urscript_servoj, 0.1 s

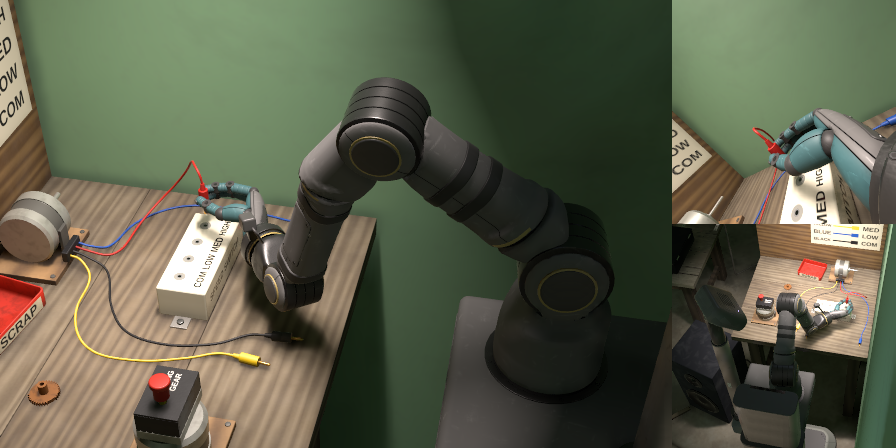R joints -7 45 -13 119 49 -71 81, 548 -178 102, 98 -21 -3, -21 -98 3, 9, tips 13 29 104, 17 51 106, 4 50 105. Torso joints 515. Base. Camera 133 909 960, 16 -77 -62, -98 -20 0
servoj([-0.1180, 0.7884, -0.2321, 2.0765, 0.8529, -1.2461, 1.4195])
rq_move(227)
set_thumb([0.013, 0.029, 0.104])
set_index([0.017, 0.051, 0.106])
set_middle([0.004, 0.050, 0.105])
set_torso([0.515])
set_base([0.000, 0.000, 0.0000])

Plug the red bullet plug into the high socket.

servoj([-0.1156, 0.8473, -0.2199, 2.0439, 0.8710, -1.2755, 1.4432])
rq_move(255)
set_thumb([0.014, 0.042, 0.099])
set_index([0.017, 0.042, 0.103])
set_middle([0.004, 0.045, 0.103])
set_base([0.000, 0.000, -0.0003])
